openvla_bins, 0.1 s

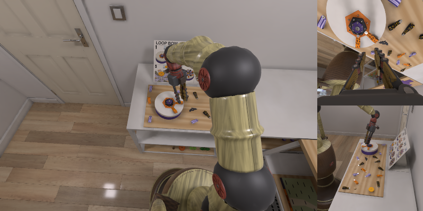R 136 -41 825, 25 73 64, 79 -54 30, 29. Base. Camera 849, 0 -51 -86

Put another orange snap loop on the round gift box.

144 122 133 132 129 131 62 128 128 128
